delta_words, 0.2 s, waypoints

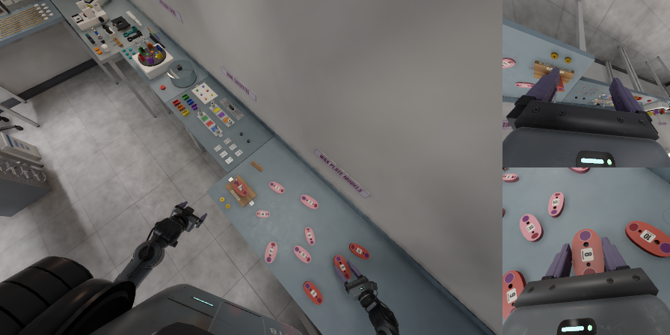R 432 937 -137, -26 62 74, 94 0 34, 56. L -254 800 103, 9 90 43, -86 -15 48, 94. Base. Camera 984, 0 93 36, 100 0 0

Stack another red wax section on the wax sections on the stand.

R left 111 up 77 away 85 ccw 5 close 10 L right 0 tipaway 0 B500500500
